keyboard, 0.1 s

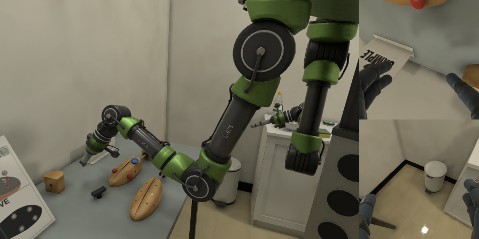R 488 392 1153, -26 57 78, 95 0 32, 126, tips 0 -75 146, 12 74 147, -12 74 147. L -315 420 786, -39 70 60, -43 43 -79, 81, tips 0 50 146, 12 -48 147, -12 -48 147. Base. Camera 543, 2 32 95, 100 -5 0

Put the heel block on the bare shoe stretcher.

L> a7 f1 s1 k6 e4 j1
